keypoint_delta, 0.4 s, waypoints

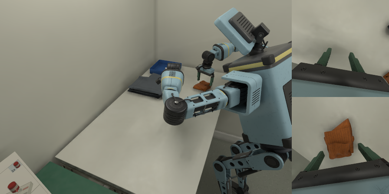R 442 782 1397, 1 100 0, -62 1 78, 108. L 139 692 1007, -1 100 0, 26 0 96, 56. Base. Camera 839, -1 55 84, 100 2 0

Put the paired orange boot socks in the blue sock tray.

R501545499500500500500499499 L500500500 B500500500
